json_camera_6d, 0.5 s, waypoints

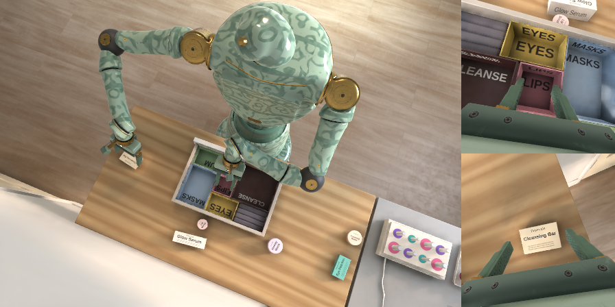R -416 10 1300, -17 52 84, -85 -50 14, 98. L -24 125 1270, -20 72 66, -93 -34 9, 51. Base. Camera 2094, -1 -25 -97
{"right": {"position": [-0.416, 0.010, 1.300], "rotation": [-0.496, 0.690, -0.527, -0.852, -0.505, 0.141], "gripper": 0.098}, "left": {"position": [-0.024, 0.125, 1.270], "rotation": [-0.294, 0.599, -0.745, -0.934, -0.344, 0.093], "gripper": 0.051}, "base": [0.000, 0.000, 0.000]}

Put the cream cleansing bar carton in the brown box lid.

{"right": {"position": [-0.417, 0.018, 1.332], "rotation": [-0.496, 0.690, -0.527, -0.852, -0.505, 0.141], "gripper": 0.098}, "left": {"position": [-0.020, 0.120, 1.243], "rotation": [-0.298, 0.596, -0.746, -0.934, -0.345, 0.097], "gripper": 0.037}, "base": [0.000, 0.000, 0.000]}
